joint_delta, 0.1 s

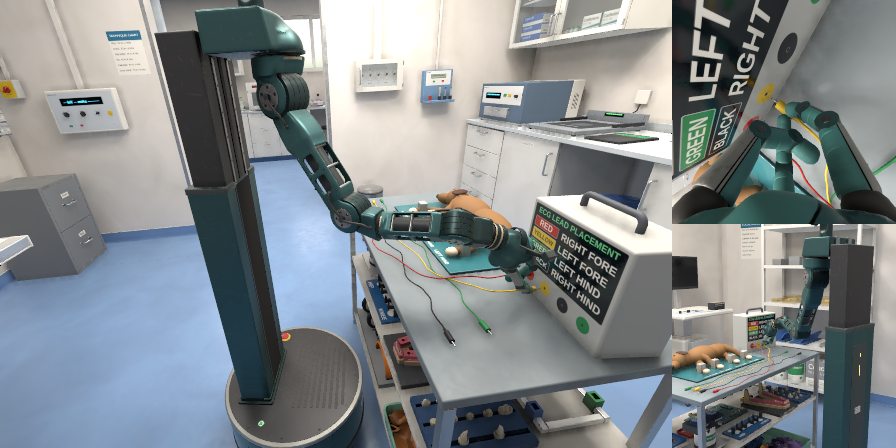R joints 28 27 73 -132 40 -49, 662 -202 61, 54 3 -84, -84 -2 -54, 17, tips 0 29 106, 9 5 155, -9 5 155. Torso joints 622. Base. Camera 266 -830 518, -8 91 -42, 100 6 -5

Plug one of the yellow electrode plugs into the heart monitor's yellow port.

R499509492497508502497i483490490m516491491 B500500500
